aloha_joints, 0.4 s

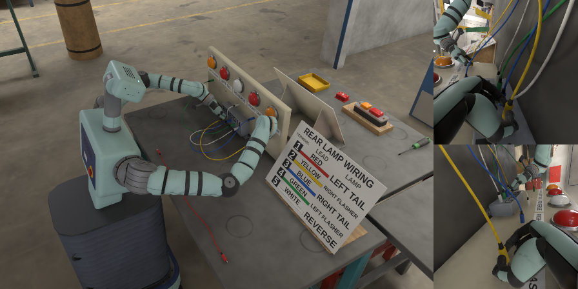R joints 78 45 -33 71 106 -78 -48, 702 -151 119, 57 0 -82, 0 100 0, 3, tips 15 27 90, 16 47 91, 5 38 53. L joints 81 63 -70 86 123 -36 -66, 656 150 34, 57 -12 -81, 1 99 -14, 2, tips 15 -28 91, 15 -48 92, 6 -38 54. Torso joints 169. Base. Camera -71 -1109 1089, 36 67 -65, 88 -48 -1
[1.421, 1.101, -1.218, 1.508, 2.153, -0.620, -1.158, 0.03, 0.015, -0.028, 0.091, 0.015, -0.048, 0.092, 0.006, -0.038, 0.054, 1.366, 0.790, -0.574, 1.242, 1.847, -1.367, -0.840, 0.03, 0.015, 0.027, 0.090, 0.016, 0.047, 0.091, 0.005, 0.038, 0.053, 0.169, 0.000, 0.000, 0.000]

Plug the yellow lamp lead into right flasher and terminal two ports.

[1.424, 1.099, -1.214, 1.500, 2.158, -0.628, -1.160, 0.00, 0.016, -0.037, 0.087, 0.017, -0.040, 0.087, 0.006, -0.038, 0.053, 1.374, 0.788, -0.573, 1.231, 1.850, -1.372, -0.843, 0.00, 0.015, 0.034, 0.087, 0.017, 0.041, 0.088, 0.005, 0.038, 0.053, 0.169, 0.000, 0.000, 0.000]
